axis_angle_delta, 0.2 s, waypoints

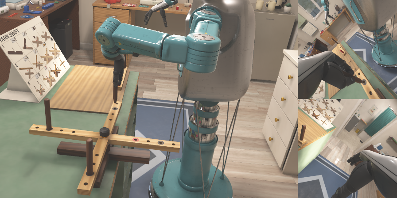R 349 -419 1016, 0 0 -100, 100 0 0, 96, tips 15 -12 123, 21 106 124, 4 106 125. L 345 391 988, 1 6 -100, -13 99 5, 7, tips 15 -34 124, 24 -52 126, 7 -58 126. Base. Camera 75 1348 1436, 14 -88 -46, -98 -19 8

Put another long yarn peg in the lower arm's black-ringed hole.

right position: 0.0 0.0 0.0; rotation: 0.47 -0.63 -0.62 0.2; thumb: 0.0 0.0 0.0; index: 0.0 0.0 0.0
left position: 0.1 -0.2 -1.5; rotation: 0.97 -0.10 0.23 0.4; gripper: 0.0; thumb: 0.1 -0.8 -0.2; index: -0.1 0.3 -0.1; middle: 0.0 0.6 -0.2
base: 0.0 0.0 0.0
